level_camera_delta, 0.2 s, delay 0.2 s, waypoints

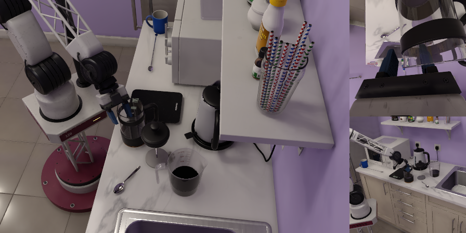R -184 919 761, 35 81 -47, 82 -2 58, 46. Camera 1081, 0 77 64, 100 0 0

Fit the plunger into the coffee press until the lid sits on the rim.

R510450500500500500510
